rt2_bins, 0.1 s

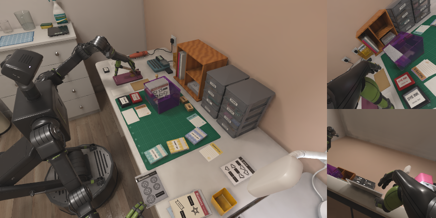R 322 -629 0, 89 44 -12, 13 1 99, 32, tips 15 24 124, 24 70 125, 6 71 125, -10 40 67, -21 39 59. L 504 74 212, 0 0 -100, -100 0 0, 96, tips 15 12 123, 21 -106 124, 4 -106 125, -13 -107 122, -28 -104 102. Camera 299 -893 802, 32 65 -69, 90 -44 -1

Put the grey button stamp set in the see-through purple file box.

0 136 130 128 128 123 131 170 128 128 128 128 128 128 128 128 128 128 128 128 128 128 128 128 128 128 128 128 128 0 128 128 128 128 128 128 128 128 128 128 128 128 128 128 128
